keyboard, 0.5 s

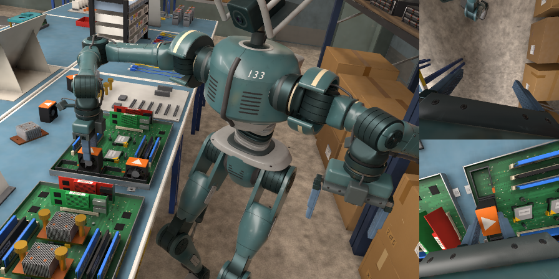R -283 604 891, 1 100 0, 10 0 100, 37. L 315 461 526, 0 100 0, 94 0 -35, 110. Base. Camera 679, 6 50 86, 99 -12 0

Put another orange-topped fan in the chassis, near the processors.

R> d1 f15 x37
